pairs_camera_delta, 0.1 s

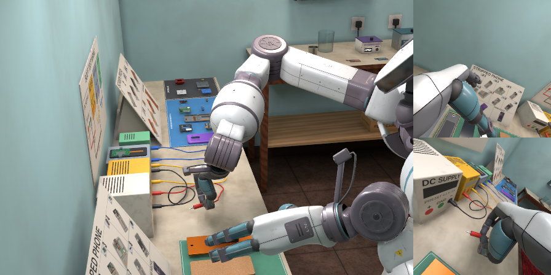R -2 197 1535, 3 91 42, -26 -40 88, 0, tips 23 47 133, 28 65 136, 9 55 84. L 75 174 963, -40 23 89, 86 -25 45, 119, tips 21 14 152, 30 -130 154, 6 -130 154. Base. Camera 891, -3 -90 -42

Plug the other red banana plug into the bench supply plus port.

R: position x=-22 y=+14 z=-23 rotation rx=+0.6 ry=+10.9 rz=+3.9 thumb thumb_x=+1 thumb_y=+4 thumb_z=-2 index index_x=+0 index_y=-4 index_z=-2 middle middle_x=+0 middle_y=+1 middle_z=+0 | L: position x=+0 y=+0 z=+0 rotation rx=+0.1 ry=+0.0 rz=+0.0 thumb thumb_x=+0 thumb_y=+0 thumb_z=+0 | base forward=+0 left=+0 turn_left=+0.0
